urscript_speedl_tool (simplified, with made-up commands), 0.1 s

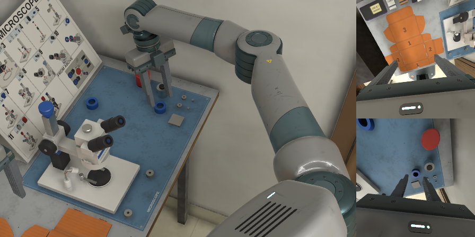R -50 1113 1013, 16 97 -20, 80 0 60, 50. L -343 877 494, 0 100 0, 55 0 84, 128. Base. Camera 1969, 0 77 64, 100 0 0

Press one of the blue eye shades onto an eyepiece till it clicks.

right: speedl(in_tool([0.022, -0.001, 0.083, 0.00, 0.00, 0.00]), a=5)
right: rq_move(155)
left: speedl(in_tool([0.000, 0.000, 0.000, 0.00, 0.00, 0.00]), a=5)
left: rq_move(0)
set_base([0.000, 0.000, 0.00])
